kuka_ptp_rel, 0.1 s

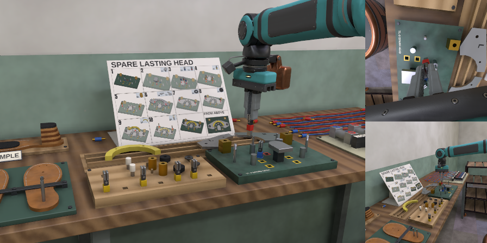R joints 60 5 93 0 82 66, 386 -558 130, 1 0 -100, 81 -59 0, 10. Base. Camera 348 403 379, 23 -93 -28, -97 -24 2

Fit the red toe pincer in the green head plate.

PTP_REL {A1 1.44, A2 0.44, A3 0.48, A4 0.16, A5 -1.36, A6 2.98}
GRIP(0.1)
